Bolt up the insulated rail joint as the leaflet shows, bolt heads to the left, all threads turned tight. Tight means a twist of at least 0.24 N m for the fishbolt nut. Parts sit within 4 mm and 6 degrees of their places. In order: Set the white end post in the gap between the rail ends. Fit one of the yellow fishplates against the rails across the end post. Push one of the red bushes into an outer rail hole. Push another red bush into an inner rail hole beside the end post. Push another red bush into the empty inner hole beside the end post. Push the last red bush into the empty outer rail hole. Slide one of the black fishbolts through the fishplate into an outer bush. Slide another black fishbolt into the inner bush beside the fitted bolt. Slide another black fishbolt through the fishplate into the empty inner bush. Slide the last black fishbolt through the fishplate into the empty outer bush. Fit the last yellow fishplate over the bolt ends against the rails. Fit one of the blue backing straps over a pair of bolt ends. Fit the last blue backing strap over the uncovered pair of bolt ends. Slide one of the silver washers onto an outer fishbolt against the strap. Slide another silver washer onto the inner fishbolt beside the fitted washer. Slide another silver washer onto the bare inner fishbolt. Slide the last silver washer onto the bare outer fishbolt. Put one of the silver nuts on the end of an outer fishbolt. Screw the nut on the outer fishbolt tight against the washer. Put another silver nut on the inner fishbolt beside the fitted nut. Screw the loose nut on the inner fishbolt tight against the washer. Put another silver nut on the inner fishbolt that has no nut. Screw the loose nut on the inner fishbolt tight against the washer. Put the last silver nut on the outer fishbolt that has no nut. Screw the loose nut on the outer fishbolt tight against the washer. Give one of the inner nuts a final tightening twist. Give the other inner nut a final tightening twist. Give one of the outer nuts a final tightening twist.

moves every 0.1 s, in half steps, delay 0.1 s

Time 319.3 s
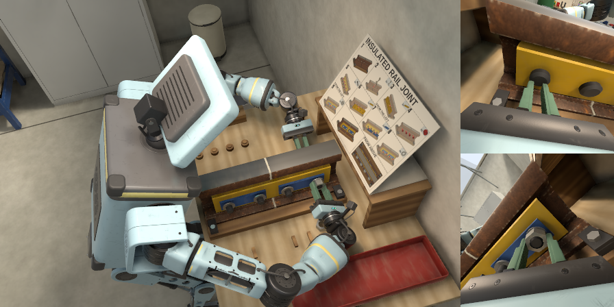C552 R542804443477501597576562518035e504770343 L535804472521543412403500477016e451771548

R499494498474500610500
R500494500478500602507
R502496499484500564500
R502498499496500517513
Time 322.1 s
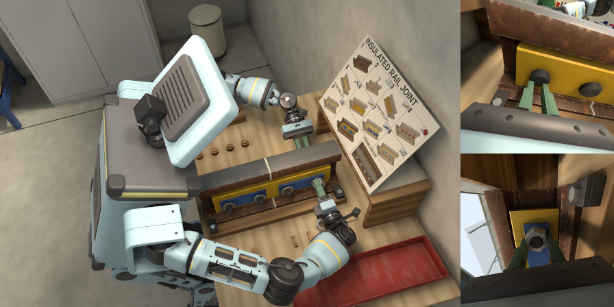C552 R542803443476500597511599502035e506764345 L535804472521543412403500477016e451771548

hold
hold
R502498499500502500514
R502498499502502493500
R500502500511500455500
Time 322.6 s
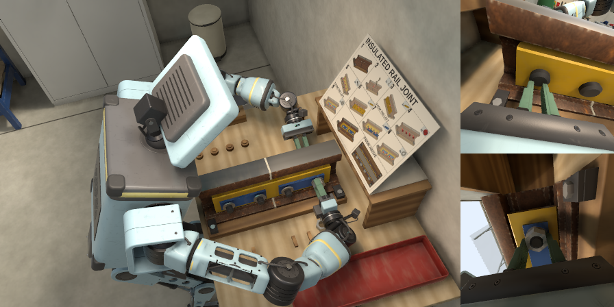C552 R542803443476501597507600501038e506764345 L535804472521543412403500477016e451771548

R499506498521500415500
R500506497527502397500e491524492
R500506497527502394500
R502504499526500393500
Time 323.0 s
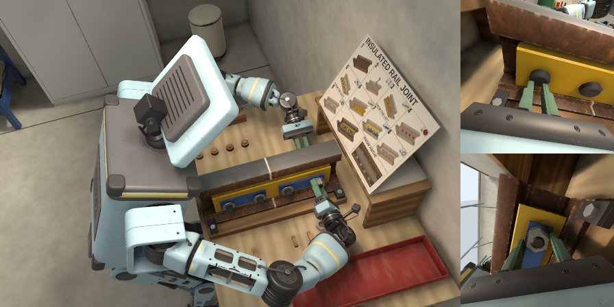C552 R542803443477500597556582513049e505767343 L535804472521543412403500477016e451771548

R504504499527500391500
R504504499527500391500e491522502
R504504499526502393500
R506500500526502393500
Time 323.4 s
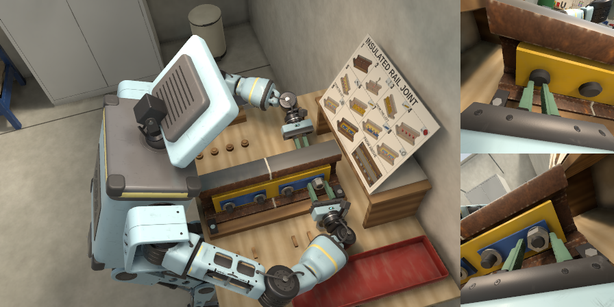C552 R542804443476500597597511523049e502773343 L535804472521543412403500477016e451771548

R504502499524500400480e493522504
R502500499516500436500
R499500498505500485500
R493502498492498542500
